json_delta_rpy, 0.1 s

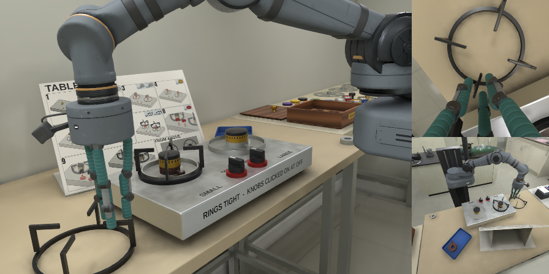R 410 536 71, 0 0 -100, 97 24 0, 28. Camera -94 811 356, 68 -69 -27, -72 -69 -5

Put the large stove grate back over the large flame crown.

{"arm": {"position": {"x": 0.7, "y": -0.1, "z": -3.1}}}
